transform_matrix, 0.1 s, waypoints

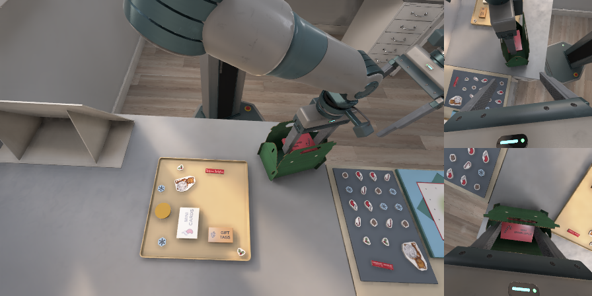R 555 -74 125, -1 0 -100, -16 -99 0, 89. L 575 96 212, -7 -42 -91, -99 17 0, 119. Base. Camera 726 -437 644, -43 24 -87, 42 91 4
right matrix: 0.987 -0.163 -0.006 0.555 -0.163 -0.987 -0.003 -0.074 -0.005 0.004 -1.000 0.125; gripper: 0.089
left matrix: -0.156 -0.985 -0.072 0.575 -0.893 0.172 -0.416 0.096 0.422 0.000 -0.907 0.212; gripper: 0.119
base: 0.000 0.000 0.000

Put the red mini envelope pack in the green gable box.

right matrix: 0.985 -0.170 0.001 0.555 -0.170 -0.985 -0.001 -0.074 0.001 0.001 -1.000 0.082; gripper: 0.086
left matrix: -0.140 -0.988 -0.070 0.575 -0.895 0.157 -0.417 0.096 0.422 0.004 -0.906 0.212
